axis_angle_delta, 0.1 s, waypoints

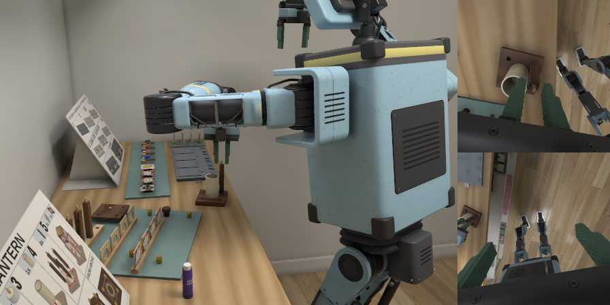R 417 -113 491, 0 0 -100, 0 -100 0, 110. L 385 219 135, 2 -1 -100, -67 -74 0, 23. Base. Camera -634 963 578, 76 -57 -31, -60 -80 1

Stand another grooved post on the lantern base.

right position: 0.0 0.0 0.0; rotation: -0.10 -0.99 -0.08 0.9
left position: -0.4 3.5 2.7; rotation: 0.98 -0.17 0.06 0.2; gripper: 2.7
base: 0.0 0.0 0.0
